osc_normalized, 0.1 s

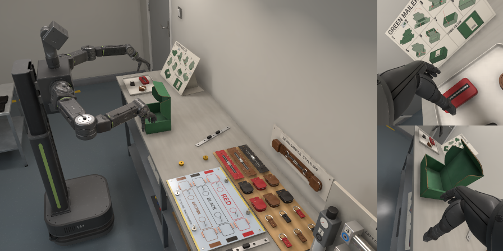R 478 -304 949, 0 0 -100, 60 80 0, 81, tips 13 -10 103, 18 89 104, 4 90 105, -11 90 102, -24 88 86. L 642 502 924, 0 0 -100, -100 -8 0, 81, tips 12 8 104, 18 -86 105, 3 -86 105, -11 -86 102, -24 -85 87. Base. Camera 188 -1796 1947, 28 78 -55, 94 -33 1

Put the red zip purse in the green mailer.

[0.000, 0.000, 0.000, 0.000, 0.000, 0.000, -1.00, 0.000, 0.000, 0.000, 0.000, 0.000, 0.000, 0.000, 0.000, 0.000, 0.000, 0.000, 0.000, 0.000, 0.000, 0.000, 0.001, 0.008, -0.124, 0.000, 0.000, 0.000, -1.00, 0.000, 0.000, 0.000, 0.000, 0.000, 0.000, 0.000, 0.000, 0.000, 0.000, 0.000, 0.000, 0.000, 0.000, 0.000, 0.000, 0.000, 0.000]
